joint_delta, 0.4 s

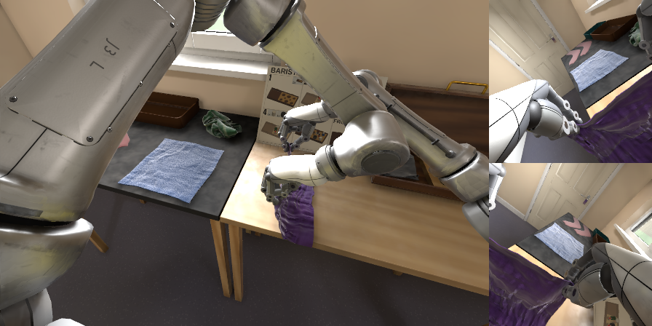R joints 69 30 -46 88 93 -70 -27, 670 47 153, 0 14 -99, 0 99 14, 0, tips 18 47 133, 26 59 135, 6 56 134, -11 46 60. L joints 124 21 -117 96 -62 93 -13, 472 48 156, 0 14 -99, 0 -99 -14, 0, tips 18 -46 135, 28 -54 136, 4 -52 135, -11 -46 60. Torso joints 642. Base. Head 17 41. Camera 137 24 548, 71 22 -66, 29 -96 0

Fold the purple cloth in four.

R499468489478483519499501t501517492i498490496m499491496r500499501 L479522492530468490518500t503474489i493514494m502512494r500500500 T499 B500500500
